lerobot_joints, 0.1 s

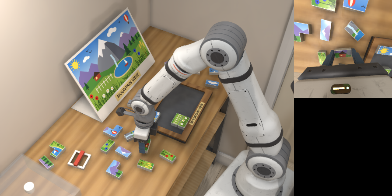R joints -16 23 126 0 30 -11, 456 115 30, 0 0 -100, 45 -89 0, 54. Torso joints 493. Base. Camera -88 724 1136, 45 -52 -73, -75 -66 0
{"j1.pos": -16.1, "j2.pos": 23.5, "j3.pos": 126.4, "j4.pos": 0.1, "j5.pos": 30.2, "j6.pos": -10.6, "grip.pos": 50, "t1.pos": 492.9, "forward.pos": 0.0, "left.pos": 0.0, "turn_left.pos": 0.0}

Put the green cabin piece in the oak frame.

{"j1.pos": -14.8, "j2.pos": 19.3, "j3.pos": 125.9, "j4.pos": 0.1, "j5.pos": 34.8, "j6.pos": -11.3, "grip.pos": 44, "t1.pos": 492.9, "forward.pos": 0.2, "left.pos": 0.0, "turn_left.pos": 0.0}
